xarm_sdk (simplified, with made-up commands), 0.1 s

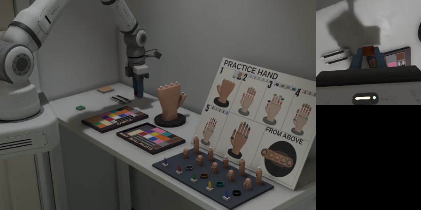R 546 309 57, 0 1 -100, 11 -99 -1, 27. Base. Camera -34 -1532 737, 31 88 -35, 94 -35 -4
arm.set_servo_cartesian([546.4, 308.8, 57.1, -179.6, -0.3, 6.2])
arm.set_gripper_position(209)
base.move(0.0, 0.0, 0.0)

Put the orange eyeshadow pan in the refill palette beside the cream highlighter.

arm.set_servo_cartesian([518.6, 254.2, 57.9, -179.9, 0.1, 9.2])
arm.set_gripper_position(193)
base.move(0.1, 0.0, 0.0)
